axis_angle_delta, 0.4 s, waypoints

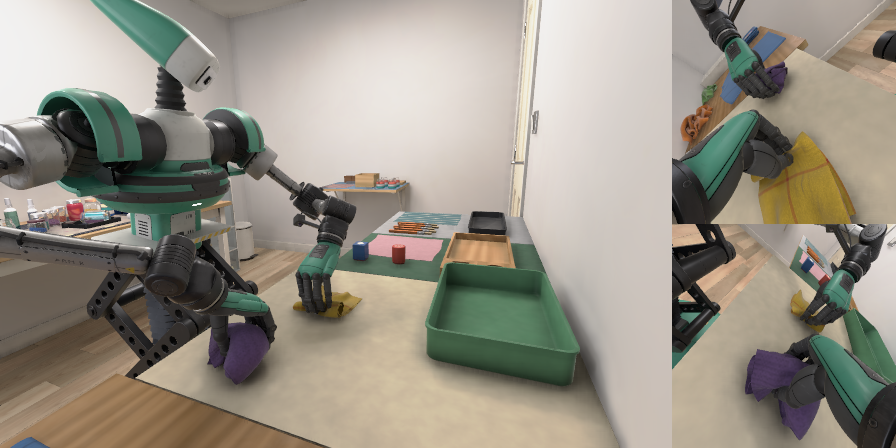R 371 -215 16, 1 2 -100, 15 99 2, 24, tips 15 28 125, 21 67 125, 4 66 125, -13 62 122, -28 64 109. L 412 -26 17, 1 -5 -100, 9 99 -5, 0, tips 14 -38 124, 20 -53 126, 2 -52 126, -13 -47 122, -28 -49 109. Base. Camera 736 -624 352, -39 89 -22, 92 39 -4

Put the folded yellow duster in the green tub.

right position: 0.5 0.1 2.4; rotation: -0.92 0.39 0.03 0.3; gripper: 2.3; thumb: 0.0 0.1 0.0; index: 0.0 0.0 0.0; middle: 0.0 0.0 0.0; ring: 0.0 0.0 0.0; little: 0.0 0.0 0.0
left position: 0.4 1.1 2.5; rotation: 0.05 -0.27 0.96 0.3; thumb: 0.5 -3.1 -1.5; index: -0.1 2.0 -0.9; middle: 0.2 1.1 -0.6; ring: 0.0 0.0 0.0; little: 0.0 0.0 0.0
base: 0.0 0.0 0.0
